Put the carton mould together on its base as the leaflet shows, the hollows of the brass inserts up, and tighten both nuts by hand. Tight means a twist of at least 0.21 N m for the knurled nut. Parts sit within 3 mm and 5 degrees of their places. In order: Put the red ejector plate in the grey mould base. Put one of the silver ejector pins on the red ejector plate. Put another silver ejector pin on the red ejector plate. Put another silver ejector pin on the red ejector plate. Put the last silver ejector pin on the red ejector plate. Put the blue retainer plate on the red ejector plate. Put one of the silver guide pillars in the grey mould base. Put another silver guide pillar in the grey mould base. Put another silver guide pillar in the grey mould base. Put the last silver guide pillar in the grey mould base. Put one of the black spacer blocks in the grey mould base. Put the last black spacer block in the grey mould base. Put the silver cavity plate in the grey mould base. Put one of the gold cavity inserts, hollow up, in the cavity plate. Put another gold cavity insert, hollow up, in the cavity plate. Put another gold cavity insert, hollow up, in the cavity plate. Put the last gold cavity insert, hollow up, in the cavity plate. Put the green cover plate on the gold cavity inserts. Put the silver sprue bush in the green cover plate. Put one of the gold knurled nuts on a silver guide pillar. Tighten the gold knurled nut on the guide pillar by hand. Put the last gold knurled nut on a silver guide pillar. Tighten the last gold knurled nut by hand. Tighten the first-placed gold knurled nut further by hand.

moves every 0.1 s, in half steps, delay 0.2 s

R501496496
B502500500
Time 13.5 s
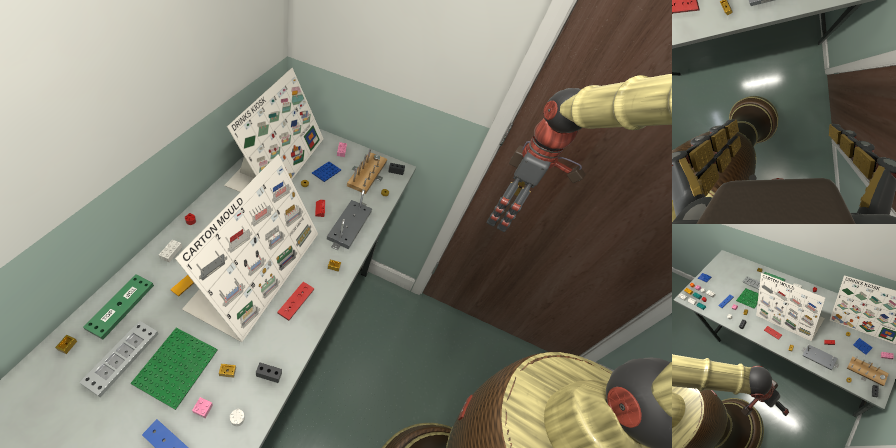C549 R621663413500600500558500581132e631538324

B506498500
B512496500
B518495500
B524493500
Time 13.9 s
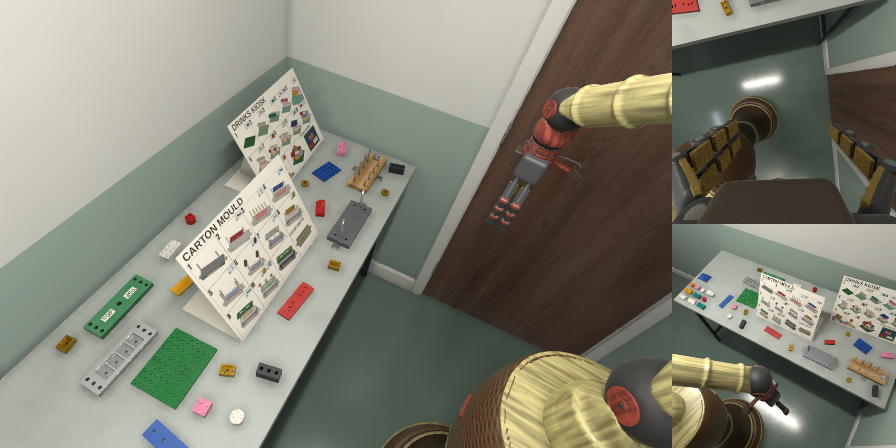C549 R620663413500600500558500581132e630538325

R498498500 B529491500
B533490499
B537489499
B540488500
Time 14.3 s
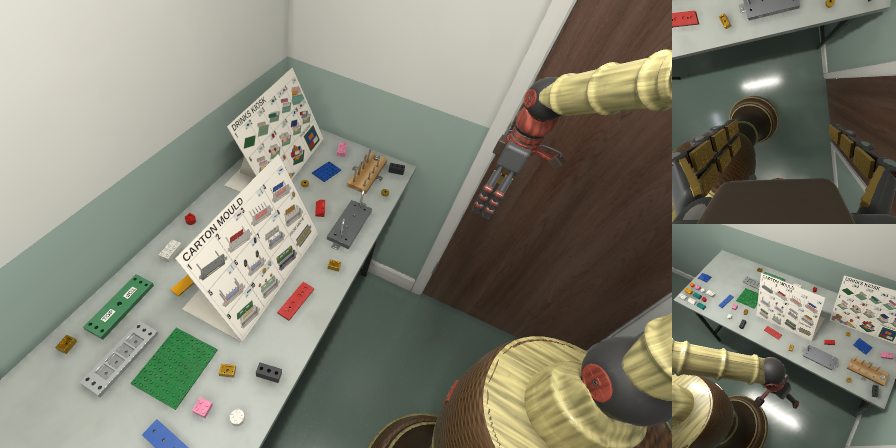C549 R613663423500600500558500581132e624538334

B543487500
B544487499
B545487499
B545487500
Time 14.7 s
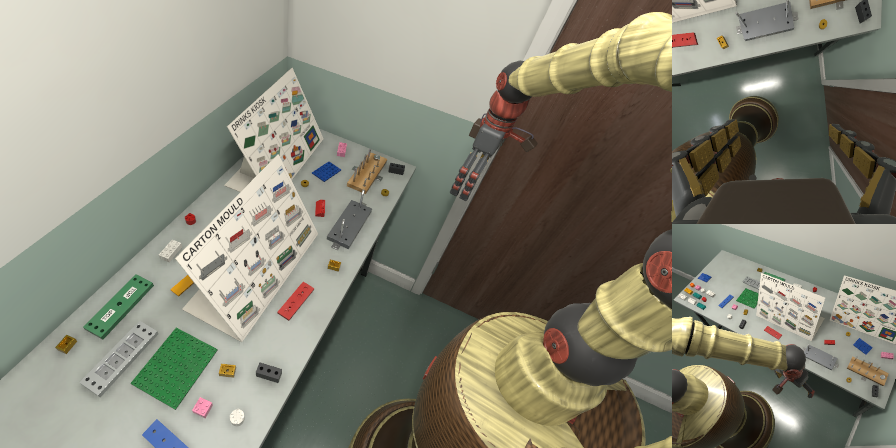C549 R602663437500600500558500581132e613538348

B543487500
B541488500
B538489499
B535490499
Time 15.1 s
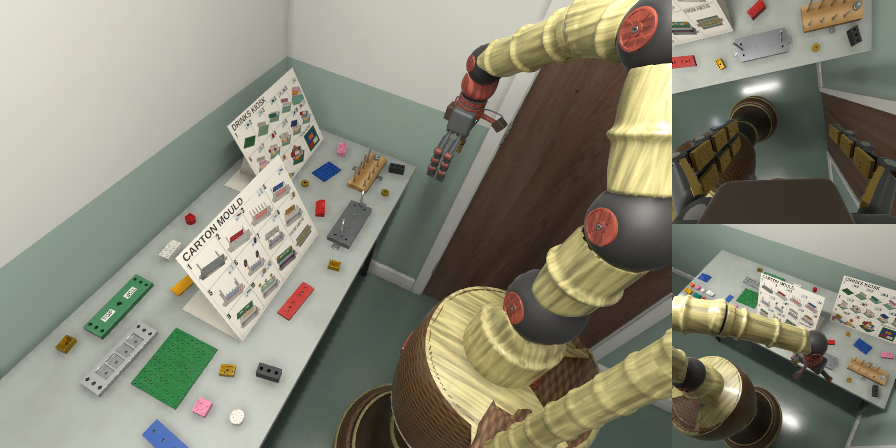C549 R590663453500600500559500581132e601538363

B530491500
B525492500
B520494500
B514496500
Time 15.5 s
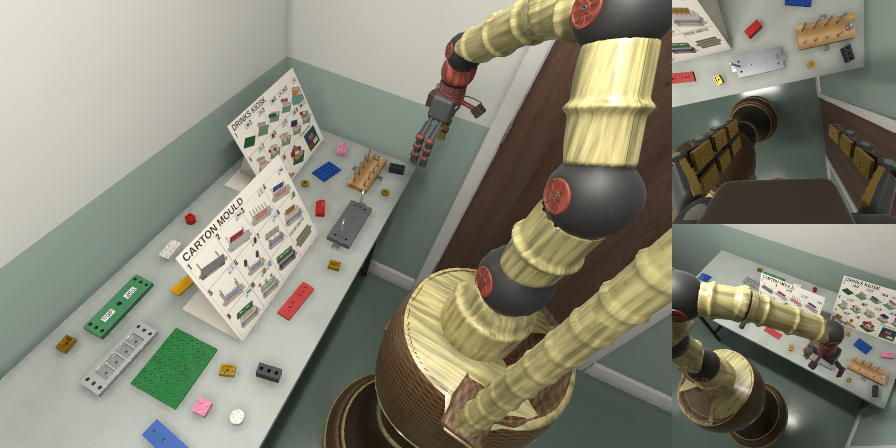C549 R581663464500600500559500581132e592538375

B508497500
hold
hold
hold
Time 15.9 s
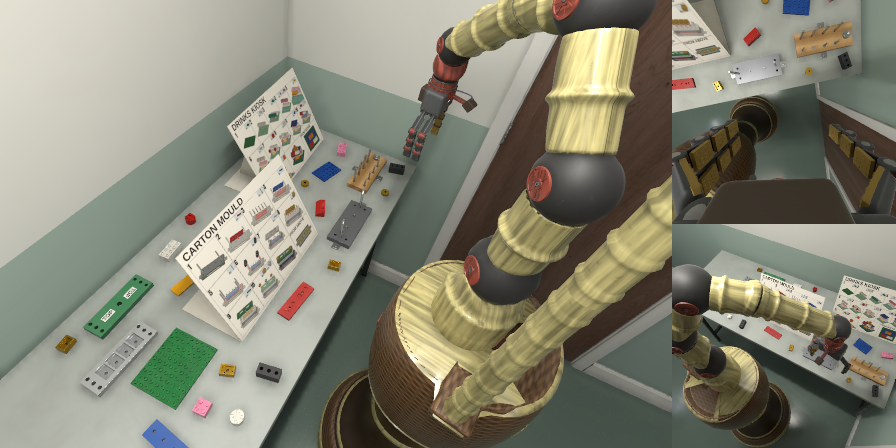C549 R578663469500600500559500581132e587538380

hold
hold
R481498479500508500500
R459496457500518500460
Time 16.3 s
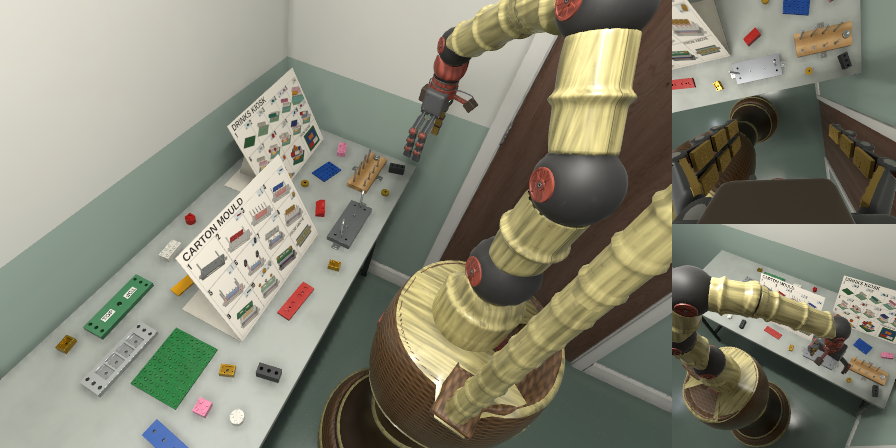C549 R578663469500600500559500581132e587538381

R440494436500526500460
R427494427500532500460
R425496422500534500500
R424498424500532502460
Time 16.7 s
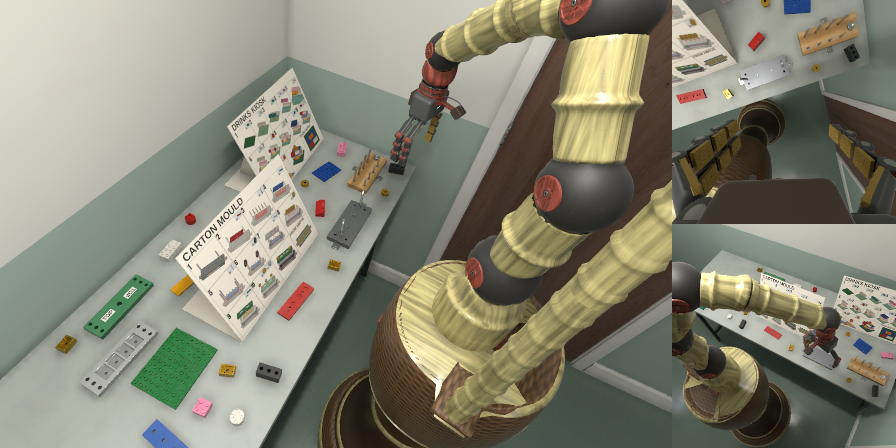C549 R568663459501600500570499571131e586537375

R424498424499532504460
R424498424497532503460
R424498424498534501460
R422498423500534502460
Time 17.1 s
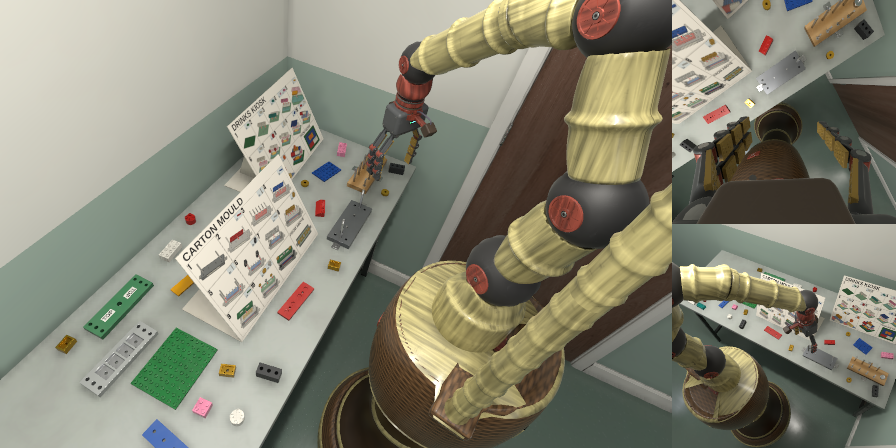C549 R552663443501600501586499552100e585535364

R423500421500532502466
R424504424497532503500
R426512424497534503500
R427522428497534503500
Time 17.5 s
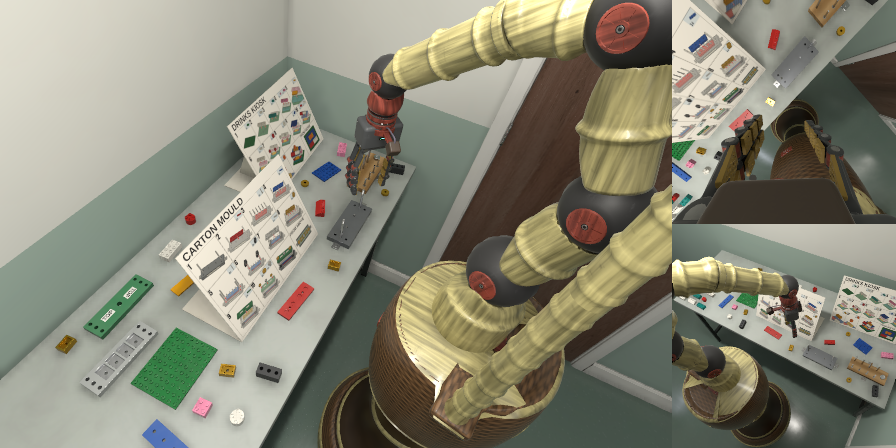C549 R535663427502600501596498529063e585534358

R428534431497534503500
R432544434497534503500
R439558438500534502500
R444568443500534502500
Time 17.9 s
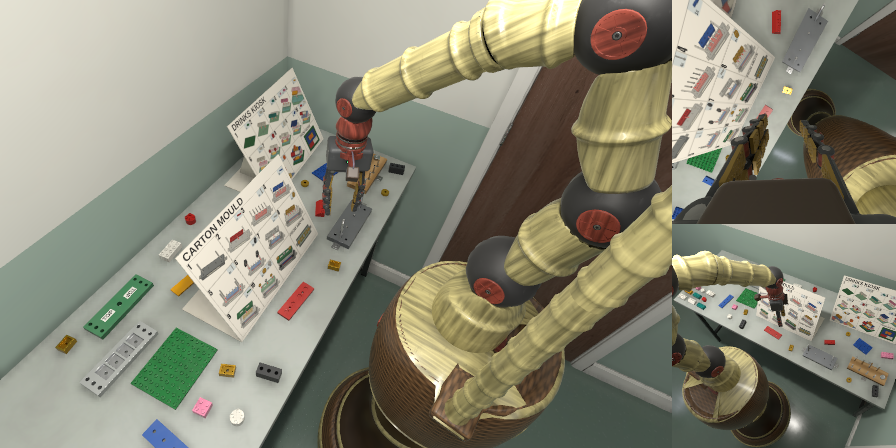C549 R519670411501600500600499504052e582535358

R452578451499534504500
R459586459499534504500
R467594465499534504500
R472596471499534504500
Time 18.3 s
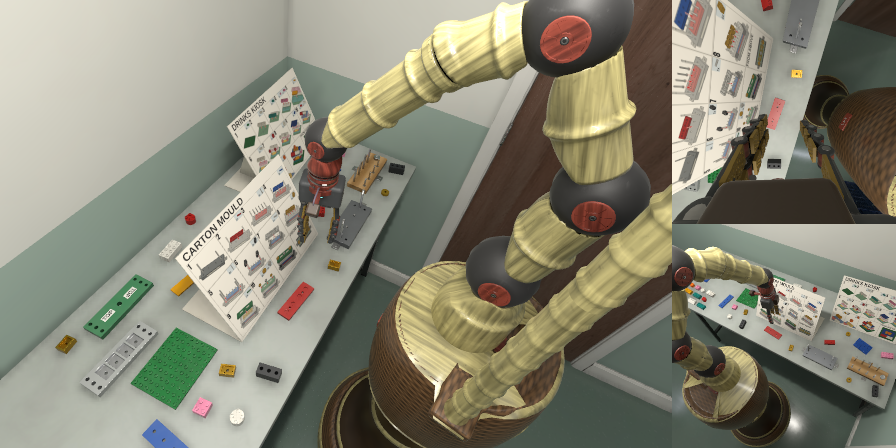C549 R507685400502600501598499479052e570539362

R479598478499534504500
R486602482499532504500
R489604487499524504500
R492604490500514502500
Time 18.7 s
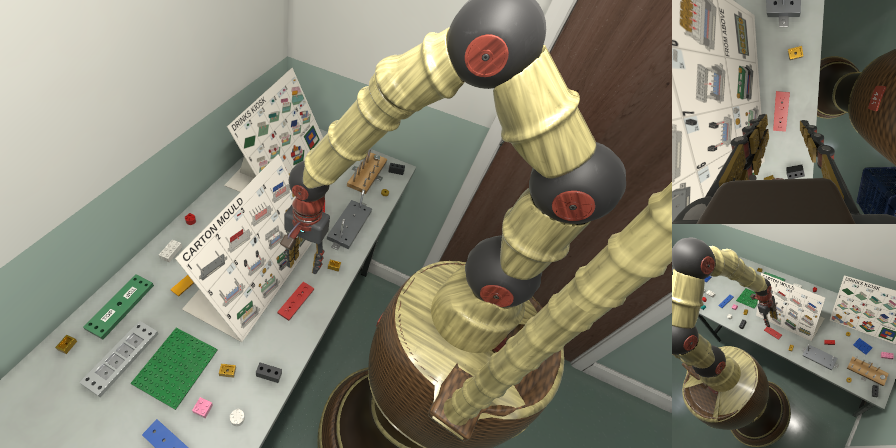C549 R501707394501600500589499455052e553547368

R495600495501506502500
R499592498
R502570500
R504544501
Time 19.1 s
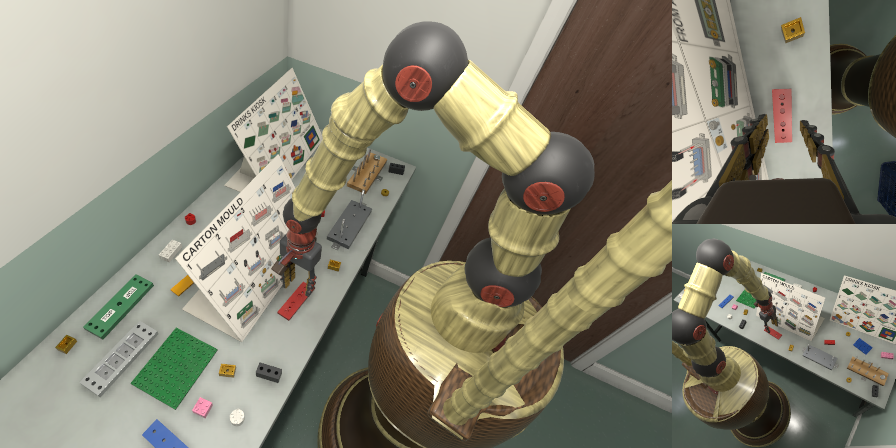C549 R499729392501600500585499447052e536561374

R504520501
hold
hold
hold
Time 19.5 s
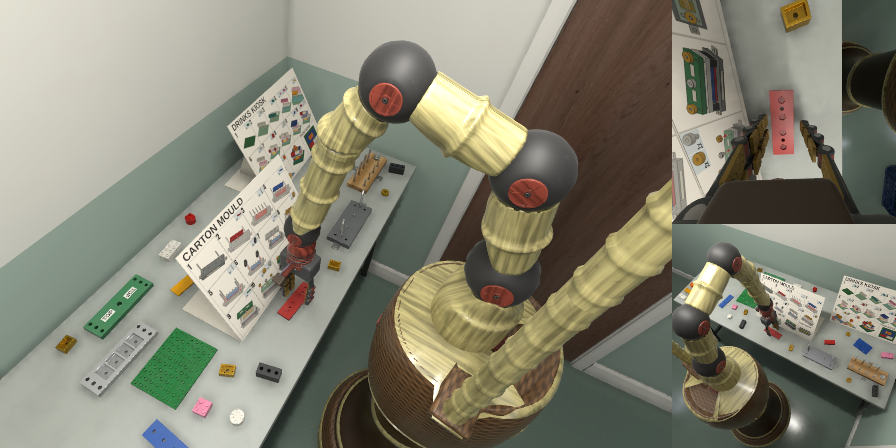C549 R499738392500600500585500447052e530569377

hold
hold
hold
R503494503
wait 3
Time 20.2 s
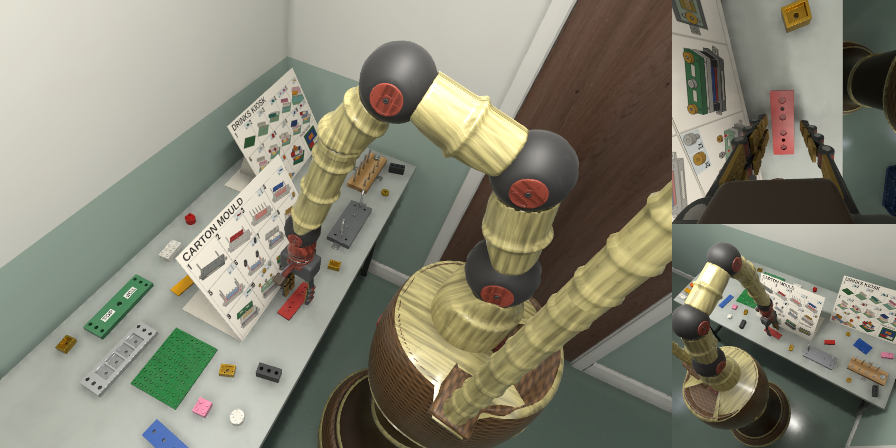C549 R499737392500600500585500447052e530569377

R499508498498502500500
R495518495498504500500
R497522495
R500518498
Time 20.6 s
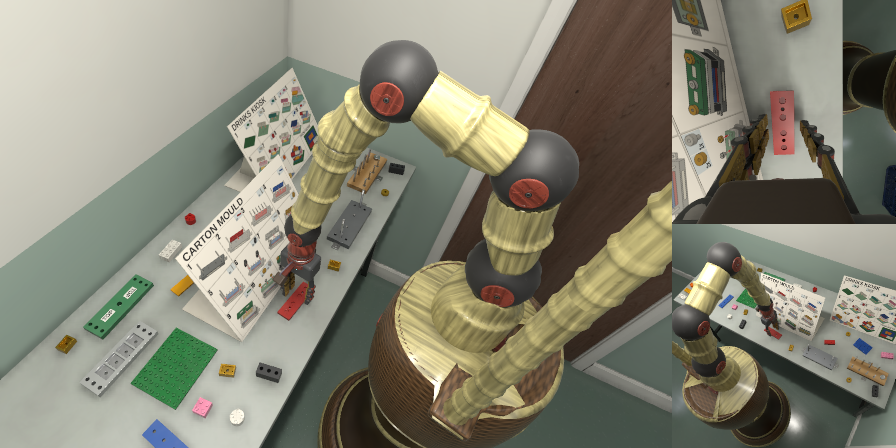C549 R499739392501600500584499446052e528571378

R502510499
hold
hold
R504496501500500500460
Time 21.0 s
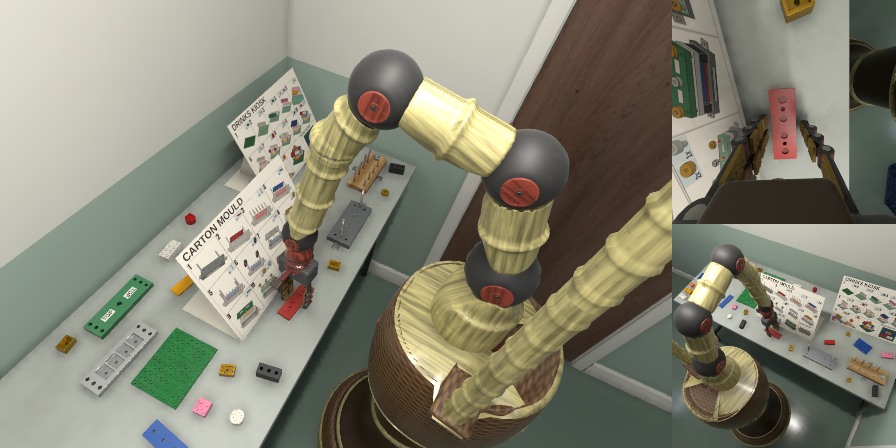C549 R498742391501600499584499445052e526573378

R502498500500500500460
R502498500500500500460
hold
R502496500500500502460
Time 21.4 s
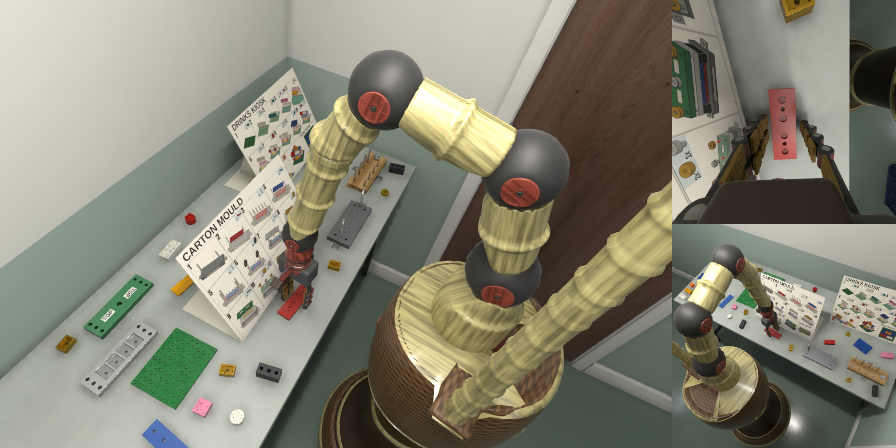C549 R498742391501600500584499445049e526573378

R502496500500500502460
hold
hold
hold
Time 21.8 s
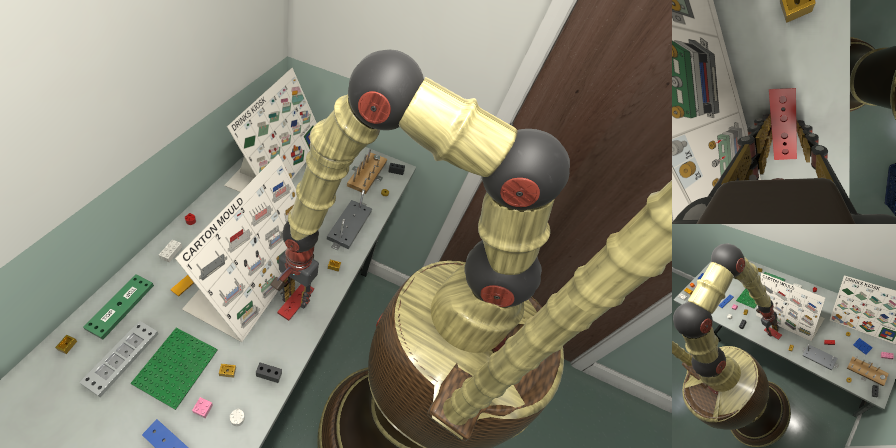C549 R498742391500600499584499446040e526573378

hold
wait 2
R502472500
R503444503
R508414510
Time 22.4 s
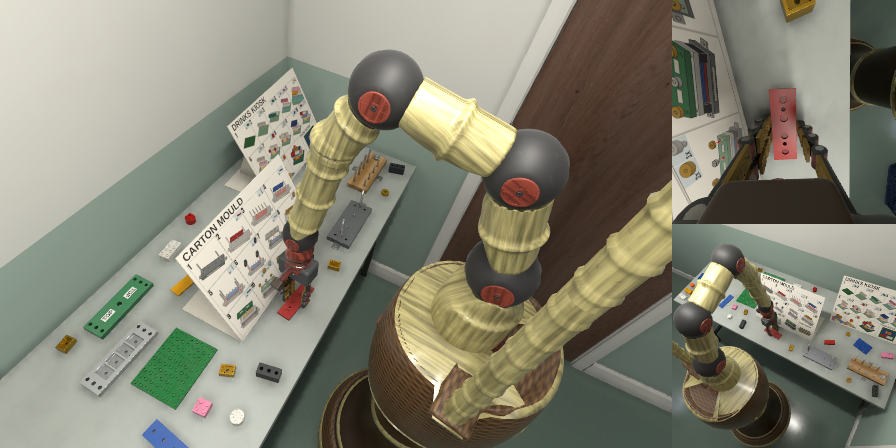C549 R498742391500600499584499445039e526573378

R514398518
R522396536500498498500
R530406553500496498500
R540424572500496498500
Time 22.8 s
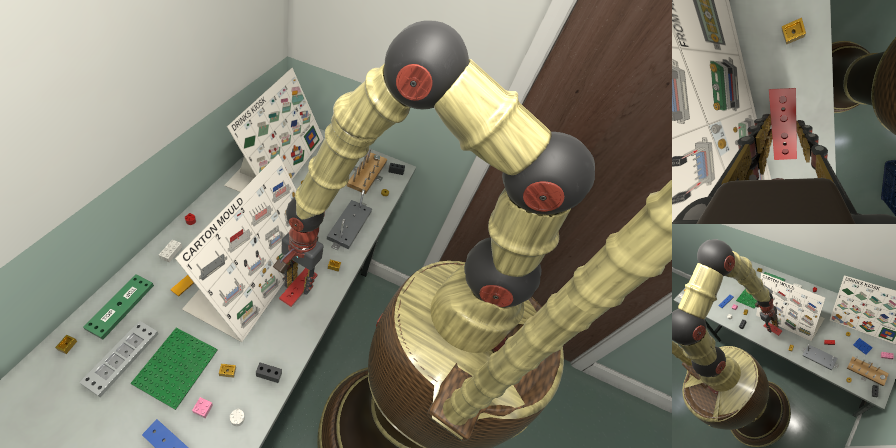C549 R500724394499600500584500446039e537561375

R547440584500496498500
R552456591500496498500
R555468596500496498500
R556480598
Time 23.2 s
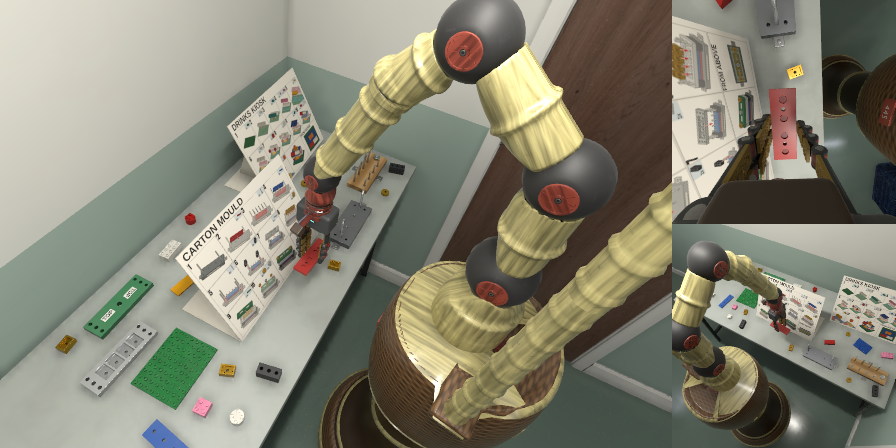C549 R508709409499600499586500448039e551551377

R558490601500496498500
R558494601502496499500
R558496601502496499500
R558500599
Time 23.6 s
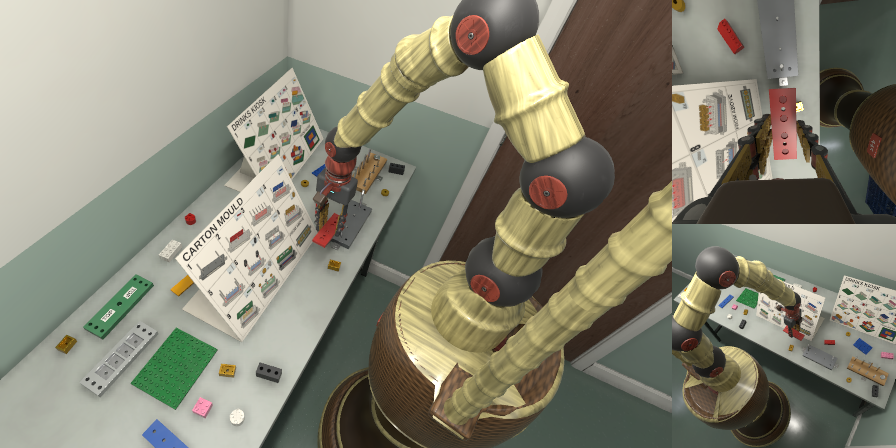C549 R519706430499600498587500451039e558550385

R558500599502496499500
R557502596
R553504593502496499500
R542510572
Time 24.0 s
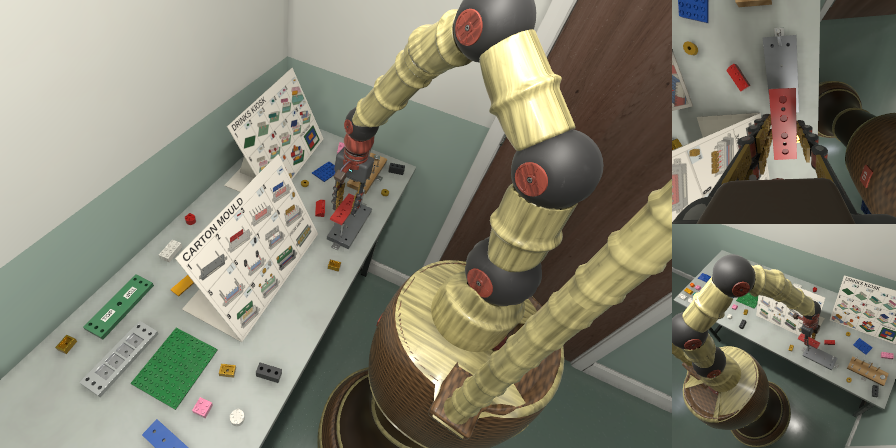C549 R531706452499600499588500453039e563553396

R529518548
R515542522
R505568505
R500588498
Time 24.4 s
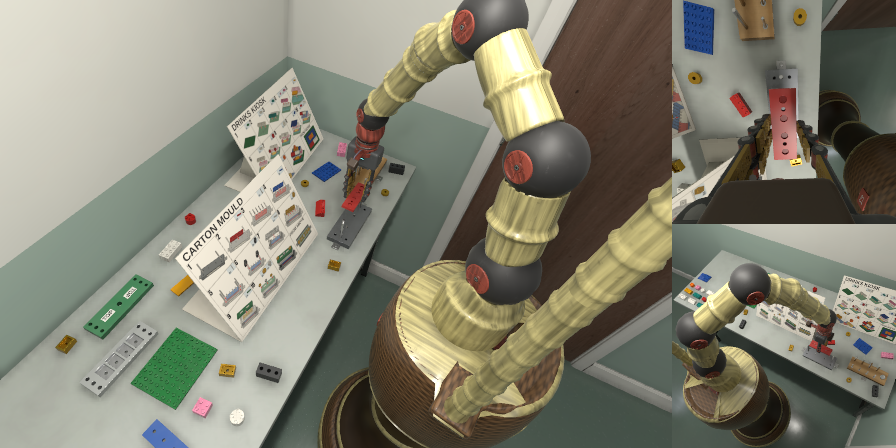C549 R539710466500600499589500454039e565558406

R500592498
R501576496
R501550496
R501522496
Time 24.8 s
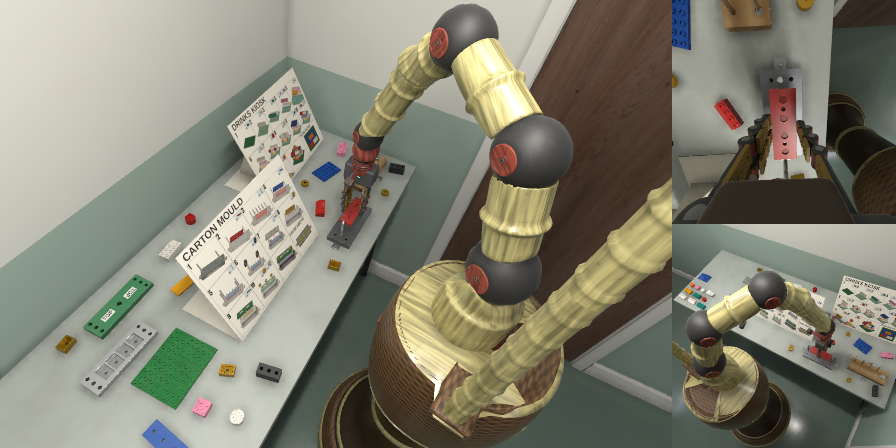C549 R539729466501600498589499454039e561568416

hold
hold
hold
hold
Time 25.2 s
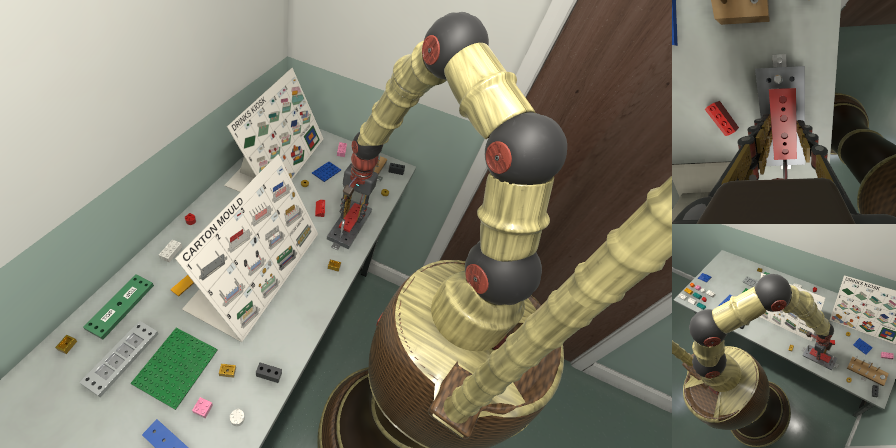C549 R539734466500600499589500454039e560573419

R499496498
hold
R499496496
hold
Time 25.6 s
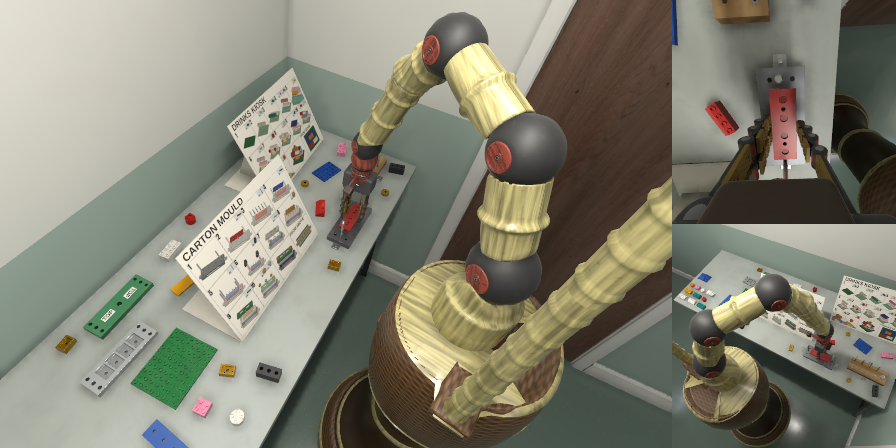C549 R539734466500600499589500454039e560573419

hold
hold
R499500498500498498500
R499506498
R499506498
